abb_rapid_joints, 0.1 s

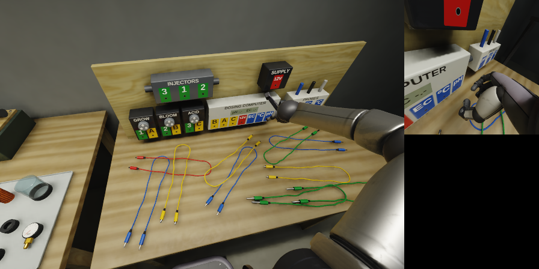R joints 135 58 18 89 65 41 -50, 587 -431 116, 49 19 -85, 27 -96 -6, 13, tips 14 22 91, 14 58 91, 5 37 62, -8 34 56. Torso joints 710. Base. Head -12 48. Camera 127 -19 602, 66 -14 -74, -21 -98 0
MoveAbsJ [134.8,57.8,18.4,88.5,64.5,40.8,-50.4], vmax, fine, tool0;
g_MoveTo 12.8;
Set_thumb [14.3,21.7,90.7];
Set_index [14.2,57.5,91.3];
Set_middle [5.2,36.7,62.3];
Set_ring [-8.4,33.6,55.6];
Set_torso [710.2];
Set_base [0.0,0.0,0.0];
Set_head [-12.0,47.9];

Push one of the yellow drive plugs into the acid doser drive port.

MoveAbsJ [129.0,48.9,23.6,82.2,82.9,52.3,-47.3], vmax, fine, tool0;
Set_thumb [14.2,21.7,90.7];
Set_index [14.1,57.3,91.3];
Set_middle [5.2,36.7,62.0];
Set_ring [-8.4,33.9,55.1];
Set_base [-0.1,0.0,0.0];
